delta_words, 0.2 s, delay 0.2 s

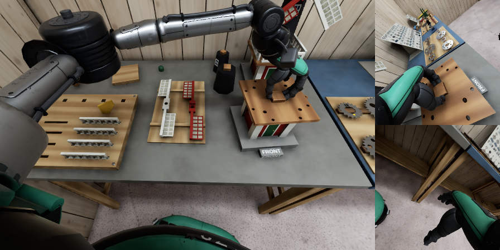R 451 646 -139, -1 100 1, 29 -1 96, 96, tips 15 -12 123, 21 106 124, 4 106 125, -13 107 122, -28 104 102. L 244 333 341, 0 100 -1, -100 0 -6, 30, tips 15 -24 124, 24 -69 125, 6 -69 125, -10 -42 56, -22 -41 51. Base. Head 17 49. Camera 1315, -2 81 59, 100 3 0

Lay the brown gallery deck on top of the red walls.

R right 0t500500500i500500500m500500500r500500500l500500500 L down 7 close 15t503473491i498514496m500513495r500500500l500500500 B500500500 E499499
